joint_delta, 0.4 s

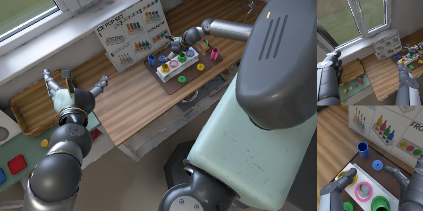R joints -4 49 -10 94 -38 -21 138, 548 -383 907, 59 22 -78, 36 -93 1, 62, tips 0 -41 145, 23 102 130, 0 39 147, -23 102 129. L joints 78 66 -42 144 -67 -12 -160, 499 121 1407, 70 -56 -45, -70 -65 -28, 126, tips 0 76 145, 23 -74 147, 0 -74 147, -23 -74 147. Torso joints 917. Base. Camera 130 212 1902, 25 -28 -93, -83 -56 -6

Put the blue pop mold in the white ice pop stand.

R609400445465535357511501t500499500i500501499m500500500r500499501 L501501501502500501502500 B500500500
